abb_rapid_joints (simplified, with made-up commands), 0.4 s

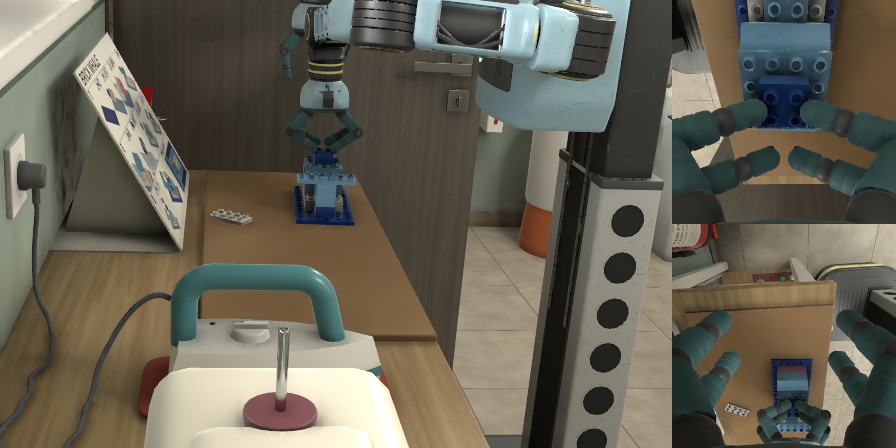R joints 114 73 -102 122 -78 96 52, 392 -282 197, 0 0 -100, -100 5 0, 76, tips 19 -46 131, 19 46 131, -19 46 131, -19 -45 131. L joints 95 4 -100 92 -84 80 84, 386 -71 91, -2 1 -100, 100 -5 -2, 20, tips 19 18 109, 19 -18 109, -19 -10 106, -19 11 106. Torso joints 657. Base. Camera 583 1559 506, -13 -94 -31, -99 12 6
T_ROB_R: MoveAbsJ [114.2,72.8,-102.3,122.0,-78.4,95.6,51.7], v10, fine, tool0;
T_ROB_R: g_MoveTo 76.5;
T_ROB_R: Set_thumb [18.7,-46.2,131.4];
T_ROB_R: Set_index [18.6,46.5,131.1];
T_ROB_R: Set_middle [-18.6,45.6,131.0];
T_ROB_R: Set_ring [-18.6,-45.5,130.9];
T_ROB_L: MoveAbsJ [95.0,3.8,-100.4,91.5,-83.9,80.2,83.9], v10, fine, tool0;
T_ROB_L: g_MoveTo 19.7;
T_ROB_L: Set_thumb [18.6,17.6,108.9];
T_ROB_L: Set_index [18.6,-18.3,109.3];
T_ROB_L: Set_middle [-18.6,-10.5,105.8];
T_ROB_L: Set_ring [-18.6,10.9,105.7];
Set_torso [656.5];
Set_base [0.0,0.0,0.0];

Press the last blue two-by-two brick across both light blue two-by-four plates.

T_ROB_R: MoveAbsJ [114.2,72.5,-102.3,121.5,-78.4,95.6,51.5], v10, fine, tool0;
T_ROB_R: g_MoveTo 76.1;
T_ROB_R: Set_thumb [18.7,-46.6,131.4];
T_ROB_R: Set_index [18.6,46.6,131.2];
T_ROB_R: Set_middle [-18.6,45.6,131.1];
T_ROB_R: Set_ring [-18.6,-45.3,131.0];
T_ROB_L: MoveAbsJ [94.1,3.7,-101.1,91.0,-84.6,79.4,83.5], v20, fine, tool0;
T_ROB_L: g_MoveTo 4.9;
T_ROB_L: Set_thumb [18.6,12.7,106.6];
T_ROB_L: Set_index [18.6,-9.5,104.5];
T_ROB_L: Set_middle [-18.6,-10.3,105.7];
T_ROB_L: Set_ring [-18.6,10.7,105.6];
Set_base [0.1,-0.1,0.0];
